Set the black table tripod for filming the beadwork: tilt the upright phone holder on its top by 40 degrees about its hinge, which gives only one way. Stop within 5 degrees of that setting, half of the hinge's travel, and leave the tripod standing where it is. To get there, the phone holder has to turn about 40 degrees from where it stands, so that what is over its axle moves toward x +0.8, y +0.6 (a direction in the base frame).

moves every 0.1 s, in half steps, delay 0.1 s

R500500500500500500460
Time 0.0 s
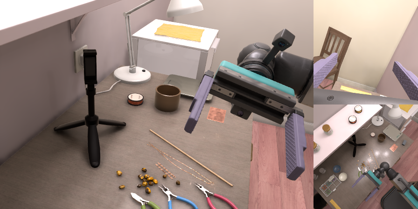C530 R534556320468507406407479530128e580554376

R496502509500502500460
R488504525501506498460
R478506547501512494500
R471506566502516492460
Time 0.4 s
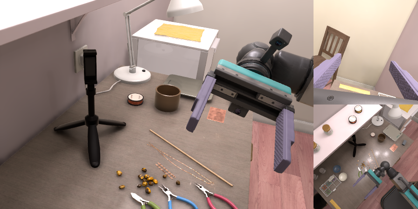C530 R532556323465508407408480533100e580554378

R467508582502518492465
R463510591502520492500
R462512597502522492500
R463510600502522492500
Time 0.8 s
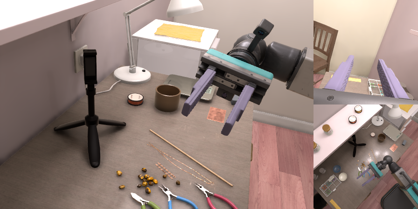C530 R524558341453511412412485545055e579554389

R463510600502522492500
R463510600503522490500
R463510600503522490500
R465508601502522492500
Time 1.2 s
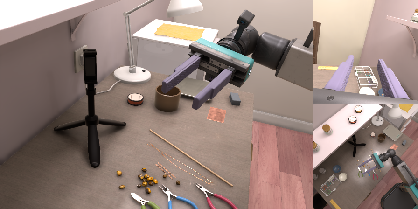C530 R516561363441516421419490558055e579553403

R465510601502522492500
R465510601503522490500
R463510600503522490500
R463510600502522492500
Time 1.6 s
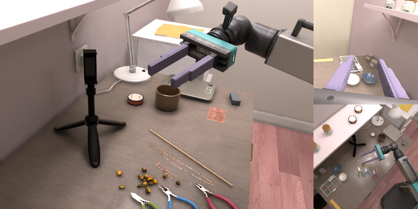C530 R508563384430521431429494570055e577551416

R461512599502522492500
R461514599503524490500
R460514598503526488500
R457514599503526490500
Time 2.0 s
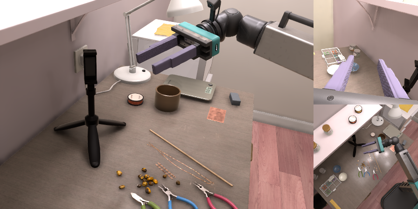C530 R498566408421528446443498582055e573549430

R452518597503528490500
R446522594503530488500
R449520580503530488500
R454518560503526488500
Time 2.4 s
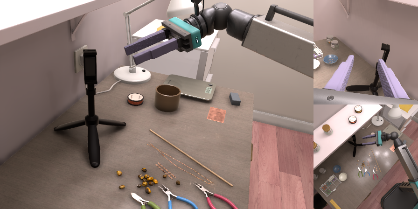C530 R487570428414536464461500592055e566548437

R461516539502522492500
R471512524501516494500
R485508513502510496500
hold
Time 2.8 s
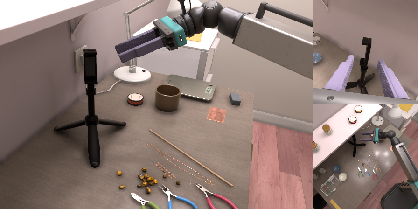C530 R481572434412540474472501596055e562547437

R500500500
hold
hold
R487506496
R467514491
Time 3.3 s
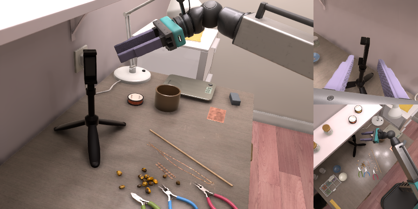C530 R481573434412541475473501596055e562547436

R446524488
R431532482500498500500
R425534482
R429532482
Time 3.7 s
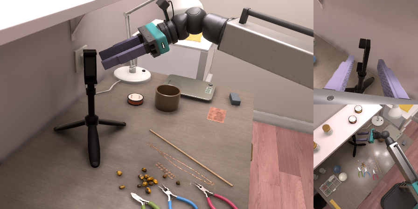C530 R466579430412541474472501596055e548553434

R443526484
R460518487
R475510492
R490504497
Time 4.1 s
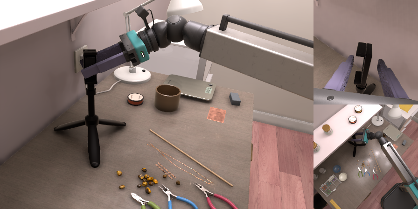C530 R457584428412541474472501596055e540556432

hold
hold
R500500500500500500460
R500500500500500500460
R500500500500500500460
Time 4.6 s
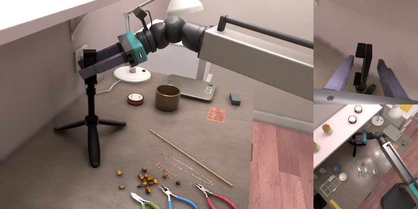C530 R457584428412541474472501596055e539557432

hold
R500500500500500500472
hold
hold
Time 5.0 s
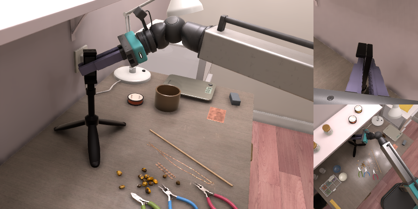C530 R457584428412540474472500596012e539557432

R501500498504500500500
R502500496510500503500
R502500492518500504500
R503500488528500507500
R504500487531500508500
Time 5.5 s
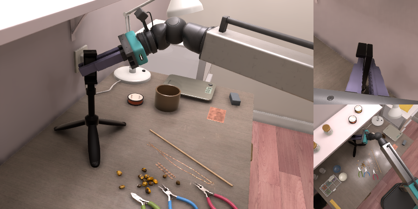C530 R457584427411540477472493596012e540557429

R503502484531500508500
R503502484530500508500
R502504486530500508500
R502504486531500508500
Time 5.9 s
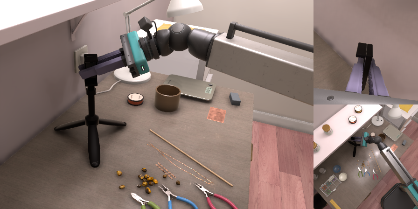C530 R458584424409539487474469591012e543559420

R502506486531500508500
R503506488528500507500
R503506490526498506500
R502506492522498504500
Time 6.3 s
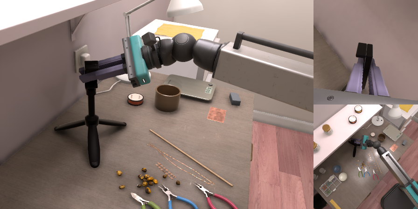C530 R459585421406534496477445581012e546563411

R502504492516500503500
R500504496510500503500
R501502498
hold
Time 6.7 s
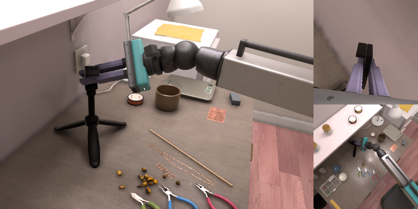C530 R459586420405531499479436574012e547565409

hold
R500500500498500499540
R500500500498500499540
R500500500500500500540
R500500500500500500540
R500500500500500500529
